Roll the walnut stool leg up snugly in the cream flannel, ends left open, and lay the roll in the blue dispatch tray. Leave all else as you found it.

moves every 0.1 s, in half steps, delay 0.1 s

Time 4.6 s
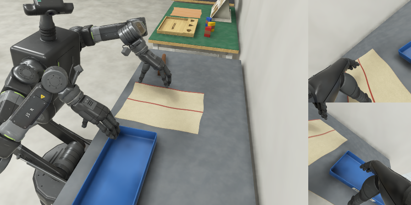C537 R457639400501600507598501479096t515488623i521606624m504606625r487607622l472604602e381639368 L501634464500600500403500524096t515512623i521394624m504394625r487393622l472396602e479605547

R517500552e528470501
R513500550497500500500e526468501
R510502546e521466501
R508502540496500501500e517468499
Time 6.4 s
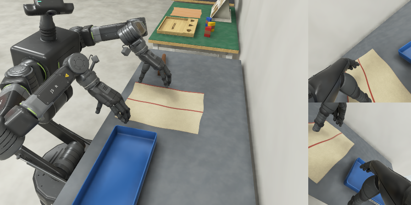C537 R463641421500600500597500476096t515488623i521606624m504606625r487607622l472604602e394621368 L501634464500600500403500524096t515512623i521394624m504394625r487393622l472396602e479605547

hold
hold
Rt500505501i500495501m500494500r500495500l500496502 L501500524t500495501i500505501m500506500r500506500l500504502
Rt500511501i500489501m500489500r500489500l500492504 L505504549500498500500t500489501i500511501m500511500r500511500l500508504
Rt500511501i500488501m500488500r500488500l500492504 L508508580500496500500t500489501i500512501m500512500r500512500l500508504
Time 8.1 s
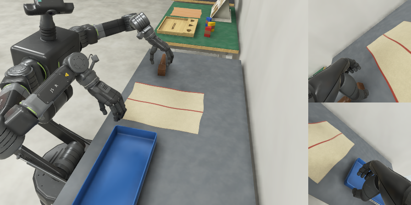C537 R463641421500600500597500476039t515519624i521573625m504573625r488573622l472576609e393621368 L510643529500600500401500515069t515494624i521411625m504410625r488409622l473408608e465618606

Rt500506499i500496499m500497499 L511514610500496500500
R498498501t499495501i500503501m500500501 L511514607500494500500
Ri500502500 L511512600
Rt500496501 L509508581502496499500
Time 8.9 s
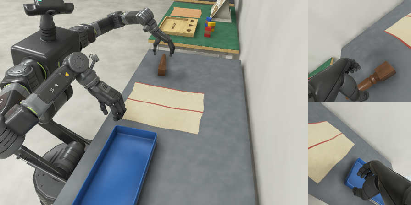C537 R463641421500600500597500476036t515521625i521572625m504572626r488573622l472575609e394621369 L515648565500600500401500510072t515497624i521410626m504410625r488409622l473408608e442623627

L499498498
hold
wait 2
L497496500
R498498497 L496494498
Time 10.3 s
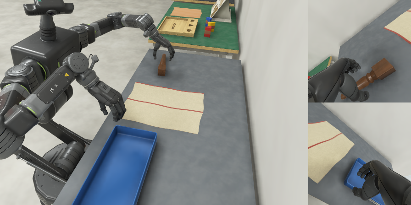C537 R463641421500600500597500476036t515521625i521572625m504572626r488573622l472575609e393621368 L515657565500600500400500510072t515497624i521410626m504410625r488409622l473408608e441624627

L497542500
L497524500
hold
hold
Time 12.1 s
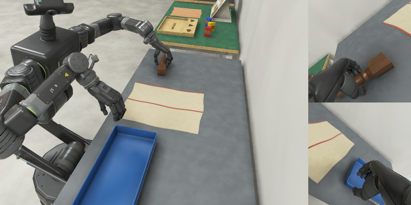C537 R463641421500600500597500476036t515521625i521572625m504572626r488573622l472575609e393621368 L515664565500600500400500509042t515482624i521424626m504426625r488426622l473425609e440626628

Lt500496500i500506500m500505500r500505500l500505500
Lt500496500i500506500m500505500r500505500l500505500
Lt500499500i500502500m500501500r500505500l500505500
Lt500493499i500504499m500501499r500504500
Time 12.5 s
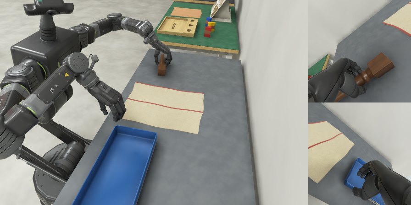C537 R463641421500600500597500476036t515521625i521572625m504572626r488573622l472575609e393621368 L515664565500600500400500509034t515480625i521430626m504431626r488432622l472431609e440626628

Lt501486497i500506498m500502499r500502500
Lt501481495i500509497m500504498r500502499
Lt501482496r500503499
Lt501482496i500511498m500505499l500502500
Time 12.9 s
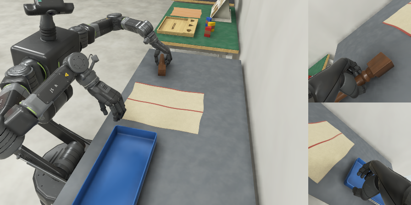C537 R463641421500600500597500476036t515521625i521572625m504572626r488573622l472575609e393621368 L515664565500600500400500509032t516478624i521430625m504432625r488433622l472434609e440626628

Lr500503499
hold
Lt500482496
hold
L500494500
L500478500
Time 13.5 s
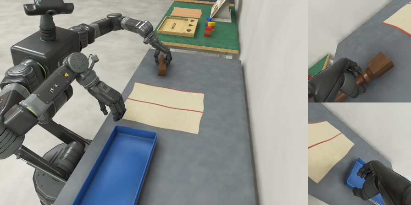C537 R463641421500600500597500476036t515521625i521572625m504572626r488573622l472575609e393621368 L515664565500600500400500509032t516478624i521431626m504432625r487434622l472436609e440626628

L499454498e504486499
L497428487
R497498500 L497418472
R497498500502500499500 L495438441500504500500
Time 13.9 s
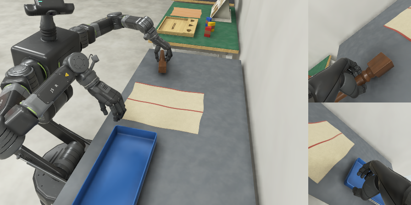C537 R463641421500600500597500476036t515521625i521572625m504572626r488573622l472575609e394621368 L515656564500600500400500509032t516478624i521431626m504432625r487434621l472436609e442624627

L495468411500508500500
L495490395500508500500
L496498392500506500500
L494500394500506500500e564490439
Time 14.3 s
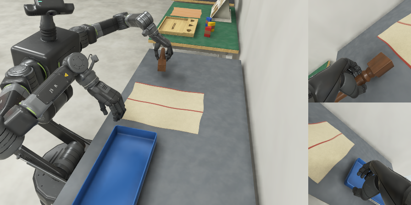C537 R463641421500600500597500476036t515521625i521572625m504572626r488573622l472575609e393621368 L514649548500600500401500513032t516478624i521431626m504432625r487434621l472436609e454622618

L494502394500508500500
L493500395499508498500
L493502395498506501500
L495500395498506501500
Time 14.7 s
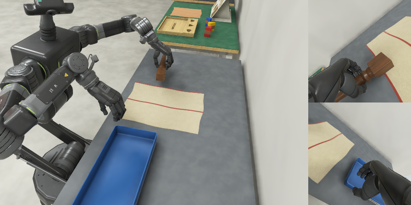C537 R463641421500600500597500476036t515521625i521572625m504572626r488573622l472575609e393621368 L513649525500600500402500518032t516478624i521431626m504432625r487434621l472436609e467621604

L495500395499506498500e546490415
L494500394499508498500e540490411
L493500395499508498500t499482496i499511497e534492409
L493500395499506498500e528494405
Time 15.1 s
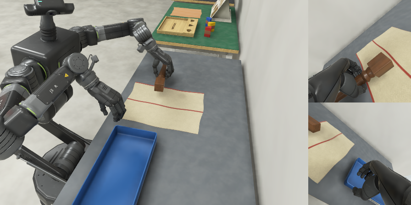C537 R463641421500600500597500476036t515521625i521572625m504572626r488573622l472575609e393621368 L512650503500600500403500522032t516478624i521431626m504432625r487434621l472436609e477619586

L495500398500506500500e523494405
L495502401500506500500e517494407
L496500405499506498500
L495498424499506498500
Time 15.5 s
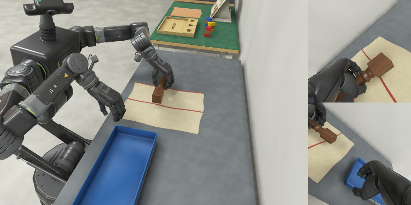C537 R463641421500600500597500476036t515521625i521572625m504572626r488573622l472575609e393621368 L511651481500600501404499527032t515478624i520431626m504432625r487434621l472436609e481618566

L496498448
L497498477
hold
L500496503
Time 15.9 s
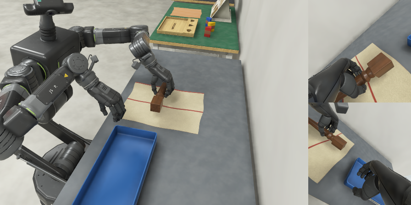C537 R463641421500600500597500476036t515521625i521572625m504572626r488573622l472575609e393621368 L510651469500600501404500529032t515478624i520431626m504432625r487434621l472436609e482617555

hold
L498496501
L498506501
L497524502500502500500
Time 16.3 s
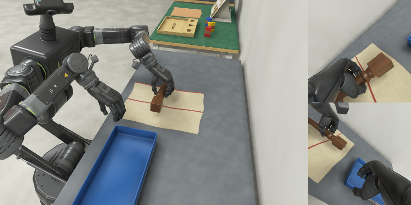C537 R463641421500600500597500476036t515521625i521572625m504572626r488573622l472575609e393621368 L510651469500600500404500529032t515478624i520431626m504432625r487434621l472436609e482618555

L498538504
L498542504
L497540502
L497532502
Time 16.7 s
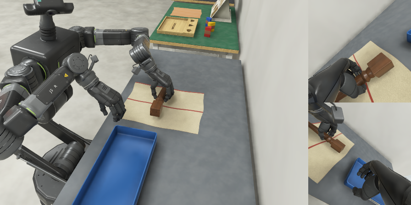C537 R463641421500600500597500476036t515521625i521572625m504572626r488573622l472575609e393621368 L510658469500600500405500530032t515478624i520431626m504432625r487434621l472436609e482622555

L497522502
L498508501
hold
hold
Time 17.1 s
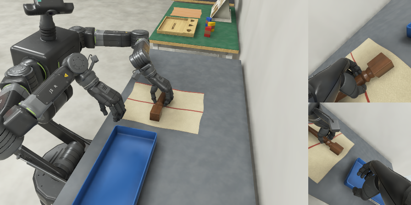C537 R463641421500600500597500476036t515521625i521572625m504572626r488573622l472575609e393621368 L510664469500600500405500530032t515478624i520431626m504432625r487434621l472436609e482625556

hold
hold
hold
L499496506
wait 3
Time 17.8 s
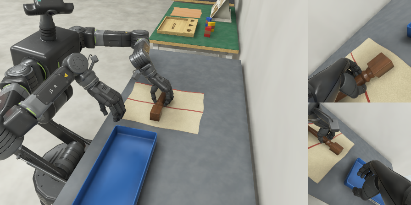C537 R463641421500600500597500476036t515521625i521572625m504572626r488573622l472575609e393621368 L510664469500600500405500530032t515478624i520431626m504432625r487434621l472436609e482625556

Lt499491498i500505499m500502499r500501500
Lt499500500i500501500m500501500r500501500
Lt500501500i500499500m500499500r500499500l500499500
Lt500501500i500498500m500498500r500498500l500498500
Lt500501500i500497500m500497500r500497500l500497500
Lt500502500i500497500m500497500r500497500l500496500
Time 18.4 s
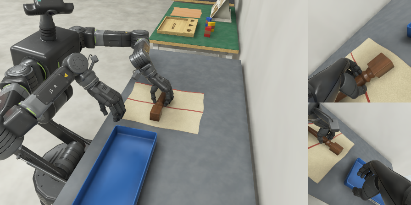C537 R463641421500600500597500476036t515521625i521572625m504572626r488573622l472575609e393621368 L510664469500600500405500530036t515481625i520430626m504431626r487433622l472435609e482625556

Lt500506500i500493500m500492500r500490500l500489500
Lt500503500l500487500
Li500496500
hold
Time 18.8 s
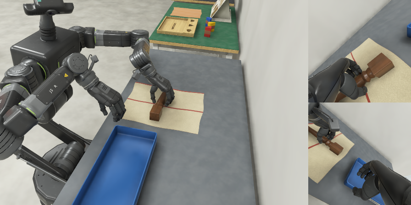C537 R463641421500600500597500476036t515521625i521572625m504572626r488573622l472575609e393621368 L510663469500600500405500530046t515485625i520423626m504424626r487424622l472425609e482625556

hold
Lt500499500
L498488501e500488500
L498470501
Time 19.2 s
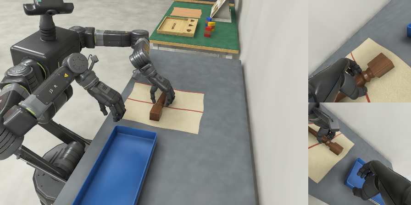C537 R463641421500600500597500476036t515521625i521572625m504572626r488573622l472575609e393621368 L510663469500600500405500530047t515484624i520422626m504422626r487422622l472420609e482625556

L496448505
L491430512
R501502512 L477438533
R503508528 L461464558
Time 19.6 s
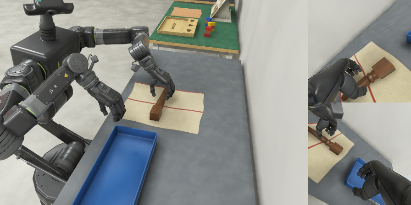C537 R463641421500600500597500476036t515521625i521572625m504572626r488573622l472575609e393621368 L509653471500600500405500530047t515484624i520422626m504422626r487422622l472420609e482620556

R506518551 L449494579500498500500e495498572
R511526570500502500500 L444508585e491506580
R515532582 L443514587500496500500e487508578
R514534587500502500500 L443514584e483510576
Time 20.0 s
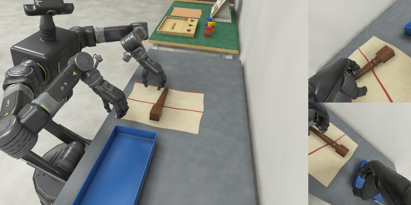C537 R465646432500600500597500475036t515521625i521572625m504572626r488573622l472575609e402622371 L499652486501600500404501529047t515484624i520422626m504422626r487422622l472420609e481618570

R512536589500502500500 L442514582e479510574
R513534586499502498500 L444512578501498502500e476510571
R512528571499502498500e568496549 L451512568e476508561
R508520554e546482538 L463508551
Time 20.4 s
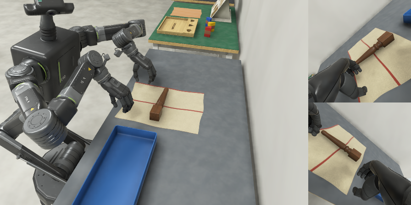C537 R468654449500600500597500474036t515521625i521572625m504572626r488573622l472575609e420623380 L488655503501600500404501527047t515484624i520422626m504422626r487422622l472420609e477620585

R504512532e525480523 L477504530500498500500
R500504513 L490500513
R498500501
hold
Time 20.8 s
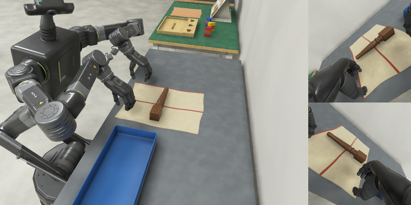C537 R469656455500600500596499474036t515521625i521572625m504572626r488573622l472575609e427621386 L484656509501600500404501526047t515484624i520422626m504422626r487422622l472420609e474621592

hold
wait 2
R498508504 L497510502t500495500i501505500m500505500r500505500l500505500
R498528507 L494530505t501498500i501503500m500501500
R498542507 L492542506501498502500t500498500i500503500m500502500r500502500l500502500
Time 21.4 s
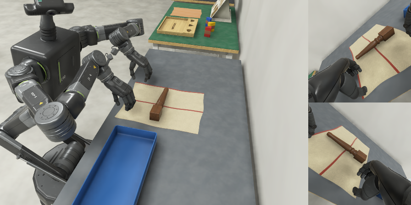C537 R469657455501600500596499474036t515521625i521572625m504572626r488573622l472575609e427621386 L484656509501600500404501527045t515483624i521423626m504423626r487423622l472421609e474622592

R498542504 L494542502t500499500i500503500m500501500r500502500l500501500
R498530501 L496530501
R499516498 L497516500
R499504498 Lt500498500m500502500
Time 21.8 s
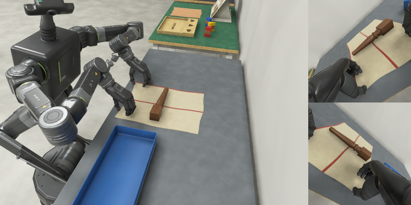C537 R469665456500600500597500474036t515521625i521572625m504572626r488573622l472575609e427626386 L483665509500600500403500526039t515481625i521428626m504426626r487427622l472424609e474626593

L498502501
R498502501 L498502501
R498502501 L498502501
L497500500
